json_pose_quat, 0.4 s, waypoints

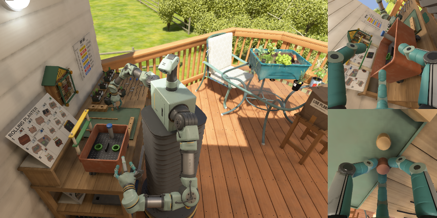R 250 -709 835, 0 0 -100, -47 -88 0, 23, tips 0 -18 147, 18 10 146, -17 10 146. L 390 153 1077, -11 -99 0, -86 10 -50, 67, tips 0 42 146, 36 -21 147, -36 -21 146. Base. Camera 478 867 1999, -34 -72 -61, -91 42 1
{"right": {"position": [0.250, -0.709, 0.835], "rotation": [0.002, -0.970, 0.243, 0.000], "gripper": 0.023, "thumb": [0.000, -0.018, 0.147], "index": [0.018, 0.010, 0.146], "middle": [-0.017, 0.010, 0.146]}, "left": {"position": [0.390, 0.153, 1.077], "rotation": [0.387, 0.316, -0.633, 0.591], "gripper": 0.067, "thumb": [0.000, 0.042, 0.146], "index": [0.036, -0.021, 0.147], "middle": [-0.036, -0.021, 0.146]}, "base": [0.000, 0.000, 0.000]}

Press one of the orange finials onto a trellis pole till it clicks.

{"right": {"position": [0.250, -0.709, 0.851], "gripper": 0.008, "thumb": [0.000, -0.011, 0.144], "index": [0.010, 0.005, 0.143], "middle": [-0.009, 0.005, 0.143]}, "left": {"position": [0.390, 0.154, 1.077], "rotation": [0.385, 0.317, -0.634, 0.591]}}
